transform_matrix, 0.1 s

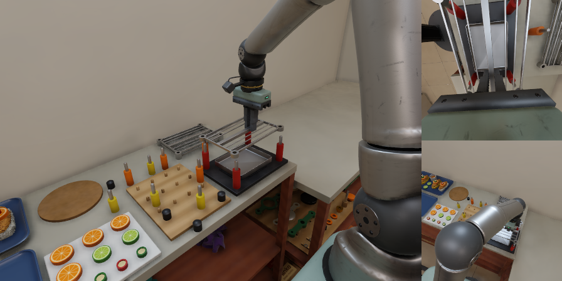R 470 -153 134, 0 0 -100, 100 0 0, 11. Base. Camera 0 391 471, 69 -55 -47, -65 -76 -5
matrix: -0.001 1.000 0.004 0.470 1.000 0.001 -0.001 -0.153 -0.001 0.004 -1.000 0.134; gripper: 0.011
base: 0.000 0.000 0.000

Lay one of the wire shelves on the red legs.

matrix: 0.000 1.000 0.001 0.466 1.000 0.000 0.002 -0.154 0.002 0.001 -1.000 0.132; gripper: 0.000
